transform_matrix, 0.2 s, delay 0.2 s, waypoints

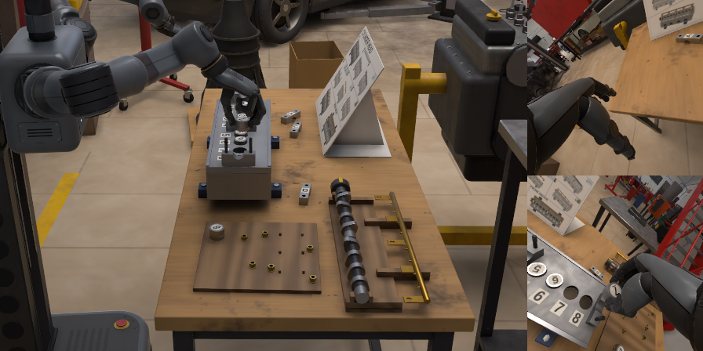R 515 -157 223, -1 1 -100, 100 -7 -1, 27, tips 17 25 123, 26 69 124, 6 69 124, -13 42 57. L 378 539 144, -1 0 -100, -83 -56 0, 96, tips 17 13 122, 29 -106 123, 6 -107 125, -18 -107 121. Base. Camera 416 -1727 865, 9 89 -45, 100 -9 0
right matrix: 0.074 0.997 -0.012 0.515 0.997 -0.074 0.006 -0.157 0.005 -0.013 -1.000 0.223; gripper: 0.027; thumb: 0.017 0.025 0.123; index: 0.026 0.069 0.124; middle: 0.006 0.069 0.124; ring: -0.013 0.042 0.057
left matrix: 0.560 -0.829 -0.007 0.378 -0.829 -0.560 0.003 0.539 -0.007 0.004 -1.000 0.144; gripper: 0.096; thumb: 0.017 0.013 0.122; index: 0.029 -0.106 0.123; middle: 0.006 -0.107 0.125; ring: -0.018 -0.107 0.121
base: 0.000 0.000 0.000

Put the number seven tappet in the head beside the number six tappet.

right matrix: 0.087 0.996 -0.010 0.516 0.996 -0.087 0.011 -0.095 0.010 -0.011 -1.000 0.171; gripper: 0.013; thumb: 0.018 0.039 0.120; index: 0.025 0.062 0.122; middle: 0.006 0.063 0.122; ring: -0.013 0.041 0.058
left matrix: 0.560 -0.829 -0.007 0.379 -0.829 -0.560 0.002 0.538 -0.006 0.005 -1.000 0.145
